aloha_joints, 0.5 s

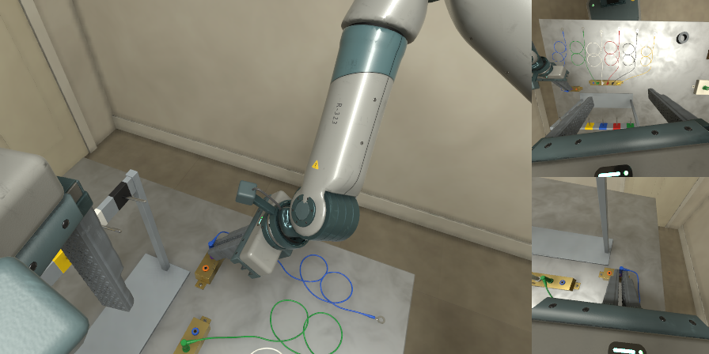R joints -59 139 24 131 27 -56 -54, 605 -321 58, 64 -10 -76, -16 -99 0, 7. L joints 116 10 -92 80 -65 97 -109, 594 -26 348, 0 0 -100, 0 100 0, 128. Torso joints 671. Camera 455 -2 621, 14 -67 -73, -97 -23 2
[2.032, 0.172, -1.609, 1.399, -1.130, 1.688, -1.898, 1.00, -1.038, 2.434, 0.426, 2.289, 0.466, -0.985, -0.937, 0.06, 0.671]

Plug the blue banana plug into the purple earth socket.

[2.031, 0.171, -1.610, 1.396, -1.131, 1.688, -1.900, 1.00, -1.082, 2.432, 0.434, 2.273, 0.433, -0.994, -0.924, 0.00, 0.672]
